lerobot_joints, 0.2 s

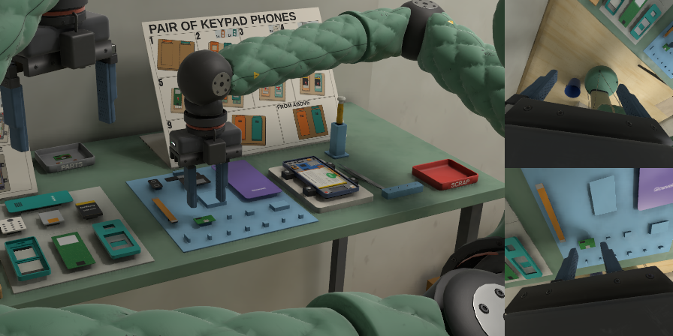R joints 103 33 -94 115 -79 88 -76, 652 -13 52, -1 -1 -100, -39 -92 1, 42. L joints 120 65 -82 120 -60 112 -118, 550 330 302, 0 0 -100, 0 -100 0, 110. Torso joints 489. Camera -111 798 604, 58 -71 -41, -77 -64 3
{"right_j1.pos": 102.6, "right_j2.pos": 32.7, "right_j3.pos": -94.3, "right_j4.pos": 114.8, "right_j5.pos": -79.4, "right_j6.pos": 88.1, "right_j7.pos": -75.8, "right_grip.pos": 38, "left_j1.pos": 119.7, "left_j2.pos": 64.5, "left_j3.pos": -82.5, "left_j4.pos": 120.1, "left_j5.pos": -60.5, "left_j6.pos": 112.0, "left_j7.pos": -117.7, "left_grip.pos": 100, "t1.pos": 489.1}

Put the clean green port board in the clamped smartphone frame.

{"right_j1.pos": 101.6, "right_j2.pos": 32.2, "right_j3.pos": -94.5, "right_j4.pos": 114.8, "right_j5.pos": -80.5, "right_j6.pos": 87.4, "right_j7.pos": -75.4, "right_grip.pos": 38, "left_j1.pos": 119.7, "left_j2.pos": 64.4, "left_j3.pos": -82.5, "left_j4.pos": 120.1, "left_j5.pos": -60.4, "left_j6.pos": 112.0, "left_j7.pos": -117.6, "left_grip.pos": 100, "t1.pos": 488.6}
